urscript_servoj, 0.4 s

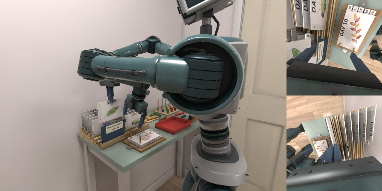R joints 115 33 -118 98 -68 75 -7, 464 -147 232, -3 1 -100, 90 -44 -4, 2. L joints 95 -8 -107 100 70 -71 -3, 349 -144 138, 31 -15 -94, -83 44 -35, 110. Torso joints 480. Base. Camera 62 627 452, 27 -93 -23, -96 -28 -1
servoj([2.0155, 0.5765, -2.0594, 1.7105, -1.1882, 1.3126, -0.1252]) # right
rq_move(250) # right
servoj([1.6501, -0.1478, -1.8591, 1.7540, 1.2217, -1.2372, -0.0542]) # left
rq_move(0) # left
set_torso([0.480])
set_base([0.000, 0.000, 0.0000])

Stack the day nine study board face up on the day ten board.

servoj([1.9226, 0.7293, -2.0115, 1.5272, -0.9075, 1.5769, -0.4406]) # right
rq_move(255) # right
servoj([1.7594, -0.1272, -1.9012, 1.9374, 0.8031, -1.2994, 0.2776]) # left
set_torso([0.478])
set_base([0.000, 0.000, -0.0003])
